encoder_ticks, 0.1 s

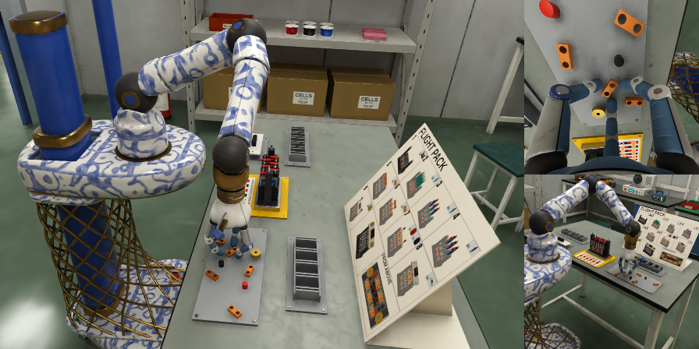R joints -1 59 -65 113 66 58 122, 352 -309 15, 0 0 -100, -78 63 1, 30, tips 0 -23 146, 20 11 146, -20 12 147. Torso joints 528. Base. Camera 439 -1007 658, -3 85 -53, 100 6 4
2033,2717,1304,3328,2799,2712,3435,30,0,-23,146,20,11,146,-20,12,147,528,0,0,2048

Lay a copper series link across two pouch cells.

2034,2719,1306,3328,2801,2710,3434,21,0,-18,146,16,9,146,-16,9,147,528,0,0,2048
